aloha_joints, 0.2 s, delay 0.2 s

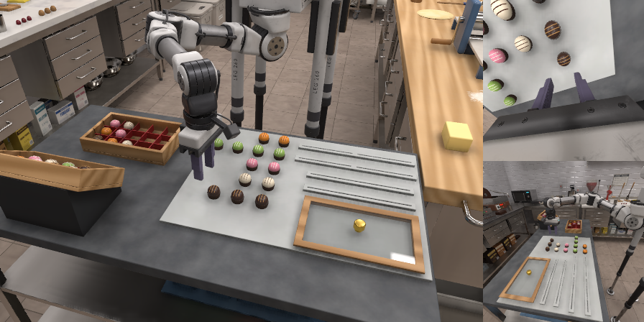R joints 42 105 -89 89 -75 92 -40, 790 36 77, -1 -1 -100, 100 -5 -1, 41. Torso joints 614. Base. Camera 1403 371 603, -75 -30 -59, -37 93 0
[0.724, 1.826, -1.560, 1.549, -1.313, 1.601, -0.694, 0.37, 0.614, 0.000, 0.000, 0.000]

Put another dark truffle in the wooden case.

[0.659, 1.800, -1.577, 1.520, -1.343, 1.590, -0.804, 0.37, 0.614, 0.000, 0.000, 0.000]
